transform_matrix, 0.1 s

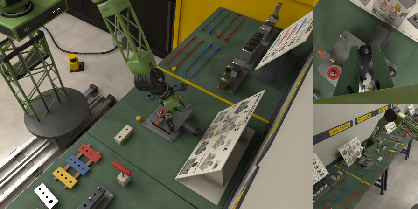R 1053 -24 151, 47 39 -79, 69 -73 5, 19. Base. Camera 1310 -701 1040, -32 55 -77, 86 51 1
matrix: 0.557 0.685 0.469 1.053 0.567 -0.726 0.388 -0.024 0.607 0.050 -0.793 0.151; gripper: 0.019
base: 0.000 0.000 0.000

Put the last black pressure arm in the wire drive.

matrix: 0.477 0.792 0.381 1.054 0.649 -0.610 0.454 0.006 0.592 0.031 -0.805 0.146; gripper: 0.000
